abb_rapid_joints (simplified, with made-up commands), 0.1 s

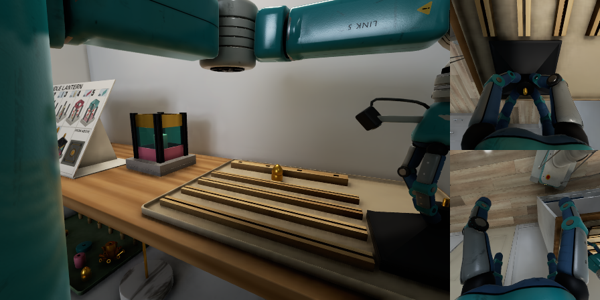R joints 107 78 -68 120 121 -98 10, 354 -246 1050, 0 0 -100, 50 86 0, 126, tips 0 -73 123, 72 0 123, 0 72 123, -72 0 123. L joints 91 37 -76 90 -87 87 139, 478 81 865, 0 0 -100, 39 92 -1, 25, tips 0 19 124, 18 0 124, 0 -20 124, -20 0 124. Torso joints 343. Base. Head 51 12. Camera 136 73 986, 61 76 -21, 78 -63 0
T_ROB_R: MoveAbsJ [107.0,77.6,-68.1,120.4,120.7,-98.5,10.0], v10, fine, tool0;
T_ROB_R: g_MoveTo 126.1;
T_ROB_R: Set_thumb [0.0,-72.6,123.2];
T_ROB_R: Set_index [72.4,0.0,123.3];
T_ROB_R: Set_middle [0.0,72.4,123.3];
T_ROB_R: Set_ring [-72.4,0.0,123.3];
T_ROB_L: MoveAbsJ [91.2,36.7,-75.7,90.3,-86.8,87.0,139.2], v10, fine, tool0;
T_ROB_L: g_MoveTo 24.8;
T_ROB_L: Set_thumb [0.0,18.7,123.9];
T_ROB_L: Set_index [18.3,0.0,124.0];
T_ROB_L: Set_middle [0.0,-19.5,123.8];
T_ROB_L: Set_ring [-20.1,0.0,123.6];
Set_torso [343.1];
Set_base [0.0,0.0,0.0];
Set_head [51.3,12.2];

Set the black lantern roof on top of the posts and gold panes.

T_ROB_L: g_MoveTo 6.7;
T_ROB_L: Set_thumb [0.0,0.7,112.2];
T_ROB_L: Set_index [-10.0,0.0,105.4];
T_ROB_L: Set_middle [0.0,11.3,104.8];
T_ROB_L: Set_ring [8.2,0.0,106.0];
